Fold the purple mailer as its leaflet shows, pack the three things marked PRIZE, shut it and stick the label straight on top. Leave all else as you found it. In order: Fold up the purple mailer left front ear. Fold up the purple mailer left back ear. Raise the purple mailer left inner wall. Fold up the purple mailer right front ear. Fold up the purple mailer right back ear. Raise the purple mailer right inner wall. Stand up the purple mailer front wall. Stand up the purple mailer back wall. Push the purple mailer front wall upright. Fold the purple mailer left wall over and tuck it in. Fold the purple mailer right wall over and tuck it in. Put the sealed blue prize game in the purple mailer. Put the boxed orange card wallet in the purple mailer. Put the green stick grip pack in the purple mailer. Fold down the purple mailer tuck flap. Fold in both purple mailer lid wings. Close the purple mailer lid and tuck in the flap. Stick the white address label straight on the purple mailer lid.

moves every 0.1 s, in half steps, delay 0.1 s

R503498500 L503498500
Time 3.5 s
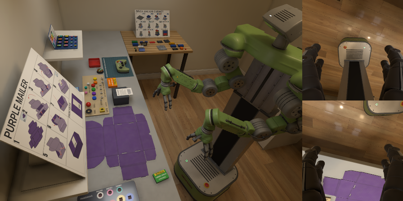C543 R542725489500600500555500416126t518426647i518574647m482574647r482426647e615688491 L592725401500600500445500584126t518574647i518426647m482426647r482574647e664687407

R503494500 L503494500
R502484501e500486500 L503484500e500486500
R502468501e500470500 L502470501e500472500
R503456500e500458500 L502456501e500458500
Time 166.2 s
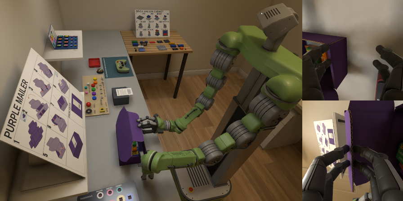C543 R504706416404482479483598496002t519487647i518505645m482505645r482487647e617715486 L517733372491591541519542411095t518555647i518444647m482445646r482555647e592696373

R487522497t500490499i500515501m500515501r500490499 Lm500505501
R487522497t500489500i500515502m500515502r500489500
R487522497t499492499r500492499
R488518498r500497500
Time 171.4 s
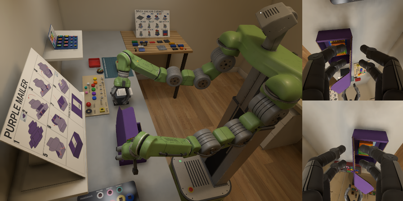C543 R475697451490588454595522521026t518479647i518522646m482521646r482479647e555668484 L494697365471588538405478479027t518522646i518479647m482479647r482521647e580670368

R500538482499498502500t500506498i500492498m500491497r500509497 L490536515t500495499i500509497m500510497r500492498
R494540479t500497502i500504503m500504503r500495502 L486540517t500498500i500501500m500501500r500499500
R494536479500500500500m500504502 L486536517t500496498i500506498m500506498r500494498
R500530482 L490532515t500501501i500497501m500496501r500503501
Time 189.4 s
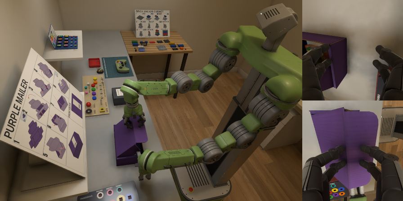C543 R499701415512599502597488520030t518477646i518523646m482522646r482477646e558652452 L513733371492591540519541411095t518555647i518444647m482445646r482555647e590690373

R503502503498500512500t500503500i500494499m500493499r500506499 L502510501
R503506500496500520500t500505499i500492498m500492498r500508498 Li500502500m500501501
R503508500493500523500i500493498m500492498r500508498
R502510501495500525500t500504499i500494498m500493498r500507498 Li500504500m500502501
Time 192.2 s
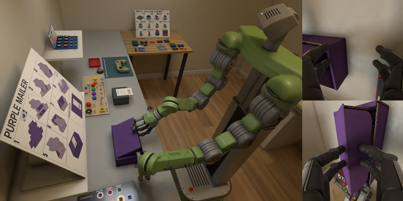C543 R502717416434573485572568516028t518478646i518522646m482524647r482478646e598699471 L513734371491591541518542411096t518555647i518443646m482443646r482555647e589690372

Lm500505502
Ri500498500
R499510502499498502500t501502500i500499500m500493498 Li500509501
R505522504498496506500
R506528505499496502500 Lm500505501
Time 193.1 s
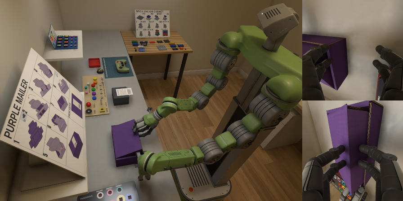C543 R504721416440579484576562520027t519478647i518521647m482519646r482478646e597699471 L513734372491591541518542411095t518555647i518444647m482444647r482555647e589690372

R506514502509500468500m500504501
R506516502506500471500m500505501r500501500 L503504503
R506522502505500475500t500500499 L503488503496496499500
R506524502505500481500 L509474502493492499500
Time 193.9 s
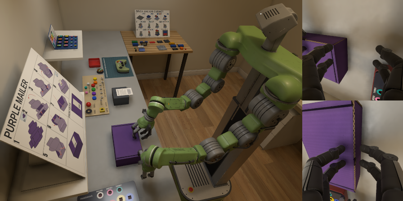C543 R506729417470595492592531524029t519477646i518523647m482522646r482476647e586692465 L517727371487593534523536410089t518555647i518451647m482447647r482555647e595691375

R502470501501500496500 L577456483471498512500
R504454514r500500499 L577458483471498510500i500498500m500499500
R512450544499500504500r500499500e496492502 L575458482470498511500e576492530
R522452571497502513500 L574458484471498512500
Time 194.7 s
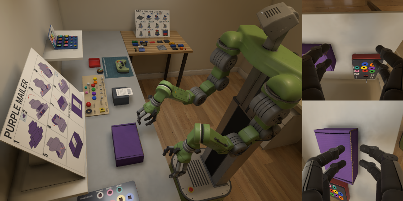C543 R512713435461592490589540522030t519477646i518523647m482522646r482477647e595693474 L548708362466594494522502403095t518555647i518445647m482445647r482555647e627695387

R523456585497502516500 L498502499
R524454586496502517500
R528452588496502517500
R525460570498502514500
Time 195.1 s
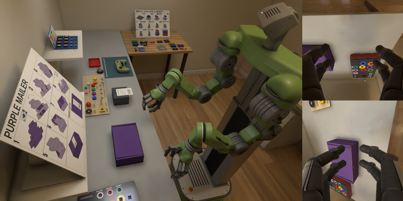C543 R517703453450585487583552520030t519477646i518523647m482522646r482477647e606695483 L548708362467594492522500403095t518555647i518445647m482445647r482555647e628694387

R514480536
hold
hold
hold
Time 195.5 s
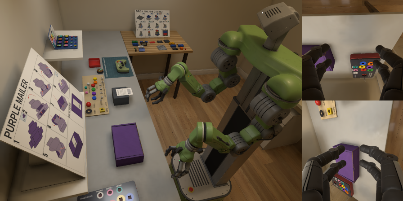C543 R520698463444582487580557518030t519477646i518523647m482522646r482477647e612696486 L548708362467594492522500403095t518555647i518445647m482445647r482555647e628694387

hold
hold
hold
R502498501
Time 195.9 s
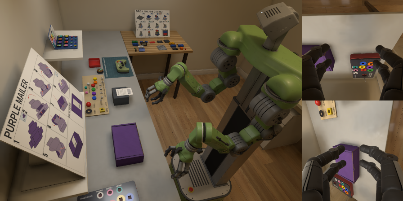C543 R520698463444582487580557518030t519477646i518523647m482522646r482477647e612696486 L548708362467594492522500403095t518555647i518445647m482445647r482555647e628694387

hold
hold
hold
L504498501
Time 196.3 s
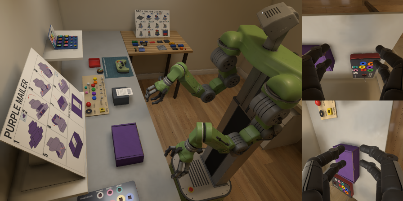C543 R519698463444582487580557518030t519477646i518523647m482522646r482477647e612696486 L548708362467594492522500403095t518555647i518445647m482445647r482555647e628694387

B500496499
B500487498
B499476496
B499466494
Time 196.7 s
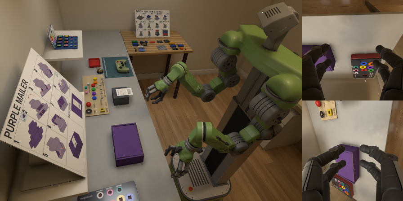C543 R519698464444582488580557519030t519477646i518523647m482522646r482477647e611696488 L548708363467594493522500402095t518555647i518445647m482445647r482555647e627694389

B498458491
B498451490
B498446490
B498441489
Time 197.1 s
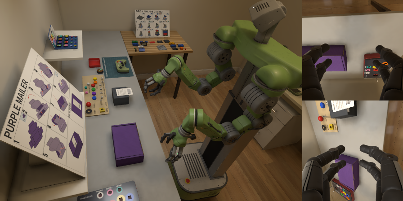C543 R516698486444582489581557516030t519477646i518523647m482522646r482477647e609696506 L542708384467594493520500402095t518555647i518445647m482445647r482555647e623694407

B497438488
B497437488
B498438488
L502498501 B498440488
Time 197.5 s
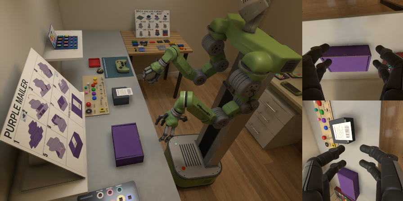C543 R513698517444582491581557513030t519477646i518523647m482522646r482477647e607696534 L536708414466594494516500401095t518555647i518445647m482445647r482555647e617694435

B498444489
B498450490
B498457492
B498464493
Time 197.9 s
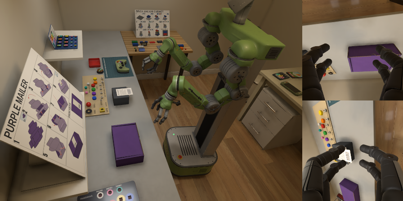C543 R511698547443582492581557510030t519477646i518523647m482522646r482477647e605696560 L530708444466594495513499401095t518555647i518445647m482445647r482555647e612694460

B499473495
B500483496
hold
hold
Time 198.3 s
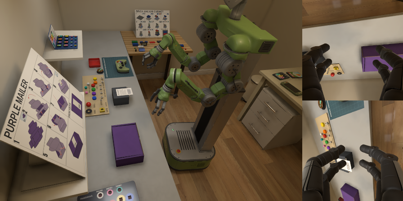C543 R511698562443582493582557509030t519477646i518523647m482522646r482477647e605695573 L528708458466594496511499401095t518555647i518445647m482445647r482555647e610694473

hold
hold
hold
hold
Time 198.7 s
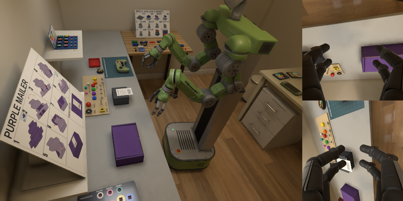C543 R510698560443582494582557509030t519477646i518523647m482522646r482477647e605696573 L528708457466594496511500401095t518555647i518445647m482445647r482555647e609694473

hold
hold
hold
R498522462497496513500t500502500i500498500m500498500r500502500
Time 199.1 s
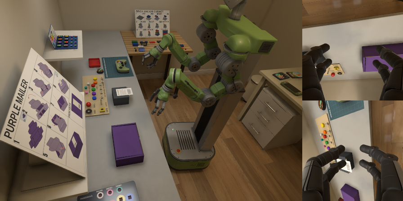C543 R510698561443582493582557509030t519477646i518523647m482522646r482477647e605696573 L527708458466594496511500401095t518555647i518445647m482445647r482555647e609694473

R493544424497492526500t500503499i500496499m500496499r500504499
R492552410494490532500t500511497i500484495m500485495r500516495
R492552410493488533500t500501500i500498500m500498500r500502500
R492552410493488530500t500508497i500488496m500489496r500512496
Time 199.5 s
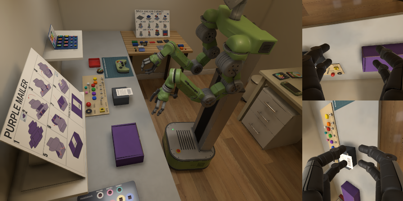C543 R508705548432573489572569511019t519482645i518517645m482517645r482483645e612703574 L528708457466594496511500401095t518555647i518445647m482445647r482555647e609694473

R492552410493488530500t500496502i500506503m500506503r500494503
R492554407491488532500
R494550414493488530500t500495502
R498530446495492519500
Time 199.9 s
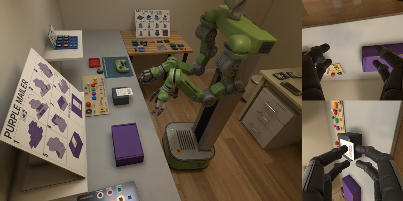C543 R505717528419555480553584513018t519482646i518516646m482516646r482484646e618709579 L528708457466594496511500401095t518555647i518445647m482445647r482555647e609694473

Ri500501500r500499500
hold
hold
R484516494497498510500
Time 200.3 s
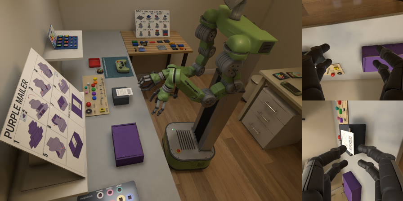C543 R505720521415548477546588513022t519481646i518519647m482519647r482481647e618710580 L528708457466594496511500401095t518555647i518445647m482445647r482555647e609694473

R463532488495498519500
R456534487495500522500
R459532486495500522500
R465524489496498515500
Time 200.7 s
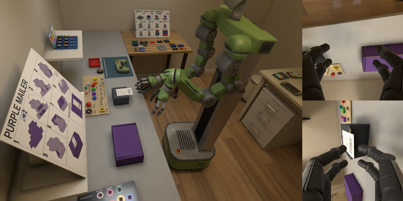C543 R498726519411538475536593510022t519481646i518519647m482519647r482481647e617712578 L528708457466594496511500401095t518555647i518445647m482445647r482555647e609694473

R469512490498498509500
R471506491498500506500
R472506492499500504500
R484504497
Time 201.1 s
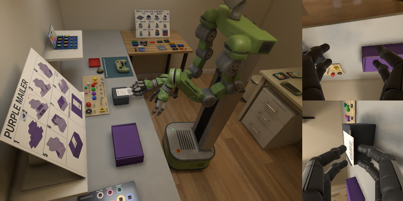C543 R490729517408530474528596508022t519481646i518519647m482519647r482481647e612713575 L528708457466594496511500401095t518555647i518445647m482445647r482555647e610694473

R496500499
hold
hold
Rt500502500i500497500m500497500r500503500
Rt500505500i500494500m500495500r500506500
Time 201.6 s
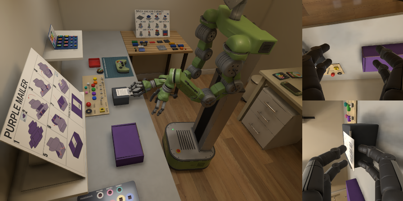C543 R488730516408529474528596508022t519481646i518519647m482519647r482481647e611713574 L528708457466594496511500401095t518555647i518445647m482445647r482555647e610694473

Rm500494500
Rt500505500i500494500m500494500r500506500
Rt500505500i500494500m500494500r500506500
Rt500505500i500494500m500494500r500506500
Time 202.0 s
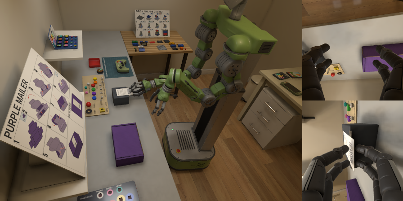C543 R488730516408529474528596508011t519486646i518513647m482513647r482487647e611713574 L528708457466594496511500401095t518555647i518445647m482445647r482555647e610694473

Rt500505500i500494499m500494499r500506499
Rt500505500i500494499m500494499r500506499
Rt500505500i500496500m500496500r500501500
Rt500503498i500494497m500494497r500507497
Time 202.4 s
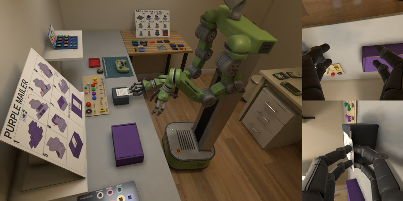C543 R488730516408529474528596508000t519492647i518507647m482507647r482492647e611713574 L528708457466594496511500401095t518555647i518445647m482445647r482555647e610694473

R502498501t500511494i500482490m500482491r500519490
R500490500t500519489i500471482m500473483r500530482
R502482501t500520488i500470481m500471481r500532480
R503472500i500471481r500531480
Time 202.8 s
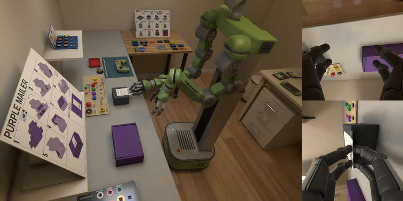C543 R488729516408529474528596508000t519494646i518505646m482505646r482494646e610713574 L527708457466594496511500401095t518555647i518445647m482445647r482555647e609694473

R504462501m500472482
R506450502500500497500
R507444504501500493500
R519436505502500494500
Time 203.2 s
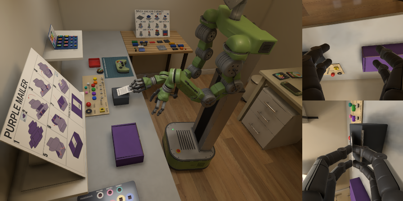C543 R488721516408530473529595508000t519494645i518504646m482505646r482494646e610712574 L528708457466594496511500401095t518555647i518445647m482445647r482555647e610694473

R535434511502502494500
R539434519502502491500
R535440530502502491500
R512458557502506491500
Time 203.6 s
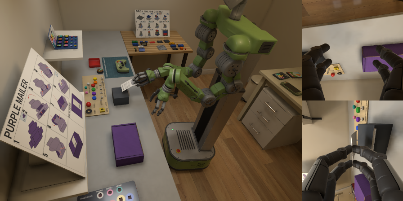C543 R494707519410535475534594510000t519494645i518504646m482505646r482494646e612710575 L528708457466594496511500401095t518555647i518445647m482445647r482555647e610694473

R489476585502512488500
R479484597502514488500
R479484600502514488500
R480484598503514490500
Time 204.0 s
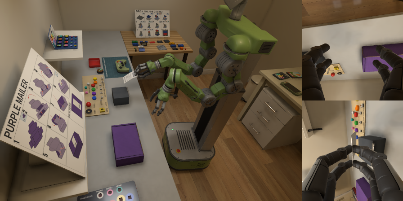C543 R494701535412543481542590508000t519494645i518504646m482505646r482494646e612708575 L528708457466594496511500401095t518555647i518445647m482445647r482555647e609694473

R484484591503514490500
R491490555
R497496519
hold
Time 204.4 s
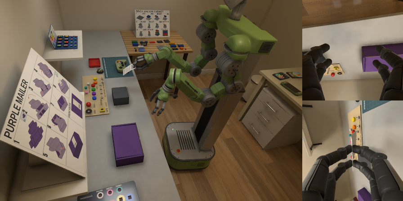C543 R490699553414549489549587506000t519494645i518504646m482505646r482494646e609707574 L528708457466594496511500401095t518555647i518445647m482445647r482555647e610694473

hold
hold
hold
B501502501
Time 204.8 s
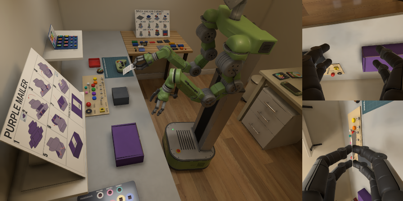C543 R490698553414549489549587506000t519494645i518504646m482505646r482494646e609707574 L528708457466594496511500401095t518555647i518445647m482445647r482555647e610694473

B502509502
B505520505
B508531507
B511540510
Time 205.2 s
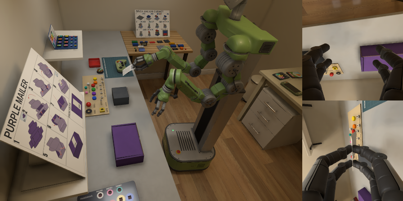C543 R489699550414549488549587506000t519494645i518504646m482505646r482494646e608707569 L528707454466594495512499401095t518555647i518445647m482445647r482555647e609694469

B512547512
B513553513
B515558514
B516561515
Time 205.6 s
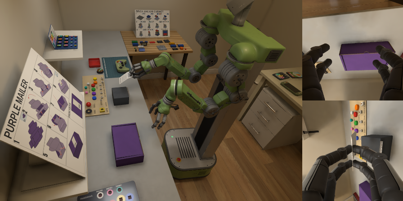C543 R486699522414549486548587508000t519494645i518504646m482505646r482494646e604707548 L527708428466594495515500401095t518555647i518445647m482445647r482555647e609694447

B516562516
B515561516
B515559515
B514555514
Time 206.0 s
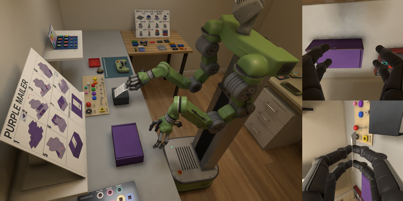C543 R483699487415549482548587510000t519494645i518504646m482505646r482494646e600707519 L529708395467594493520500402095t518555647i518445647m482445647r482555647e609694418

B512549512
B510542510
B509533508
B507523506
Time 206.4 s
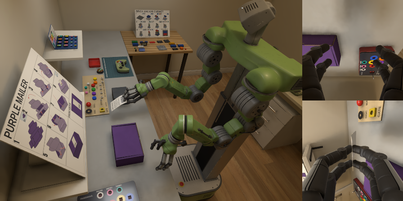C543 R482698458416549479547587512000t519494645i518504646m482505646r482494646e597707495 L531708368467594492524500403095t518555647i518445647m482445647r482555647e610694395

B504513504
hold
hold
hold
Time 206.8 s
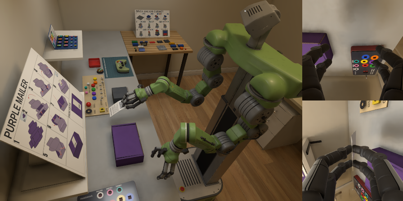C543 R481699450416549477547587513000t519494645i518504646m482505646r482494646e597707487 L532708360467594492525500403095t518555647i518445647m482445647r482555647e611694388

hold
hold
R516510469499500504500 L470500517500506494500
R531520445499500507500 L441498539499514489500
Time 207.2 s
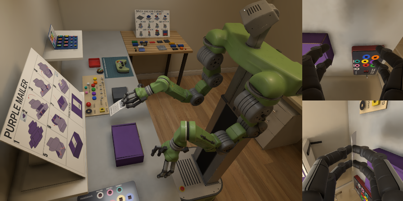C543 R481698451416549477547587513000t519494645i518504646m482505646r482494646e596707487 L532708361467594491525500403095t518555647i518445647m482445647r482555647e611694388

R535522440498500509500e515506507 L432498547500516487500e440462497
R535522440498500509500e515508513 L432498550500516487500
R536524439498500509500e512506513 L432498550500516487500
R536524439498500509500 L432496547499516489500
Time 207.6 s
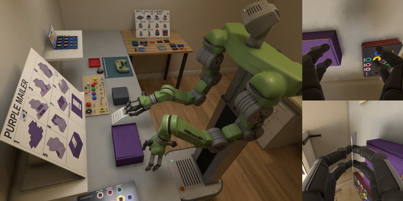C543 R488703437413544477542590512000t519494645i518504646m482505646r482494646e601709490 L518708370476597494514498401095t518555647i518445647m482445647r482555647e598687387

R536522439497500510500 L432496547499516489500
R534522437495500509500 L430498549500516487500
R534524437496500507500 L430498549500516487500
R532522443499498507500 L432498547499516489500
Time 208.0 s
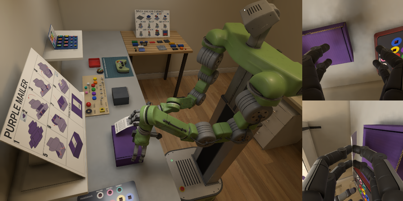C543 R495708424410537477536593509000t519494645i518504646m482505646r482494646e601710491 L503708381486599496502496400095t518555647i518445647m482445647r482555647e581679389

R521512466499498504500 L432498547501516490500
R509504489 L430498549501516490500
L430498549499516489500
R502498501 L436498545501516490500
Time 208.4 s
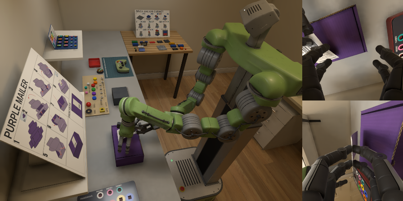C543 R499712415409534477533594509000t519494645i518504646m482505646r482494646e600711490 L488708391496600497489496401095t518555647i518445647m482445647r482555647e564670393

L461496527501510496500
L491496508500502500500
L503498500
hold
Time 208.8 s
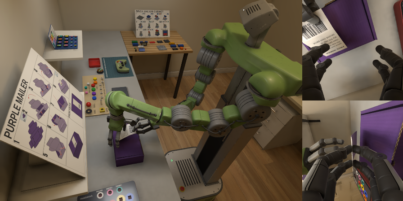C543 R499712416409534476533594509000t519494645i518504646m482505646r482494646e600711491 L479708398502600497482497402095t518555647i518445647m482445647r482555647e553662396

hold
hold
hold
R500500500
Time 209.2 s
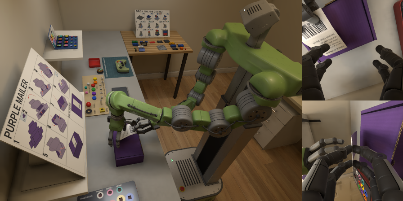C543 R499711416409534476533594509000t519494645i518504646m482505646r482494646e600711491 L479708398501600497482497402095t518555647i518445647m482445647r482555647e553662396

hold
R502498501 L503498500
R502498501i500472482r500531480
hold
hold
